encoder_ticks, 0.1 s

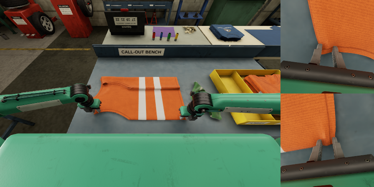R joints 84 68 -118 141 -118 71 -102, 329 -279 818, 1 0 -100, 0 -100 0, 25. L joints 68 69 -95 134 66 -78 68, 375 292 817, 0 1 -100, -1 -100 -1, 26. Torso joints 619. Base. Head 0 56. Camera 124 0 1397, 56 0 -83, 0 -100 0
3005,2823,711,3647,700,2861,887,25,2820,2832,966,3567,2795,1164,2816,26,619,0,0,2048,2049,2685

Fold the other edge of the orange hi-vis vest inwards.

3002,2816,711,3642,706,2860,888,20,2819,2827,966,3565,2794,1164,2819,21,618,0,0,2048,2048,2685
